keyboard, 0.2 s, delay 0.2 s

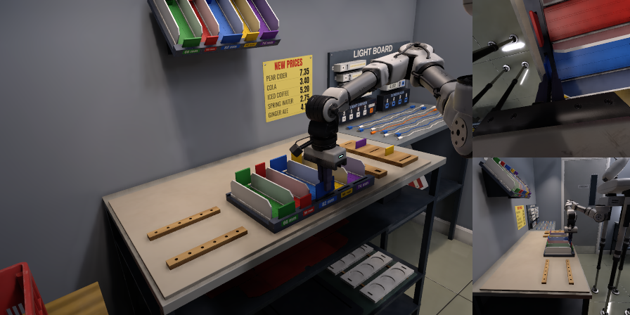R 215 407 789, 6 100 5, -55 -1 84, 4. Base. Camera 484, -3 36 93, 100 9 0

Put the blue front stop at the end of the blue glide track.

> a1 f3 s1 x4
